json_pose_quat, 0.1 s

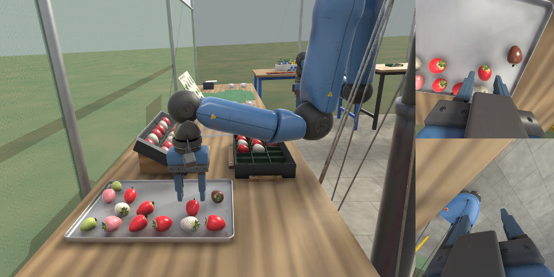R 308 -383 91, 0 0 -100, 1 -100 0, 71. L 333 463 59, 0 0 -100, -87 -50 0, 45. Base. Camera -52 935 421, 54 -77 -34, -83 -55 -5
{"right": {"position": [0.308, -0.383, 0.091], "rotation": [0.001, 1.000, 0.003, -0.002], "gripper": 0.071}, "left": {"position": [0.333, 0.463, 0.059], "rotation": [0.000, 0.865, -0.502, -0.001], "gripper": 0.045}, "base": [0.000, 0.000, 0.000]}

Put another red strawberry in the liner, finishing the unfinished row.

{"right": {"position": [0.308, -0.383, 0.090]}, "left": {"position": [0.333, 0.463, 0.053]}}
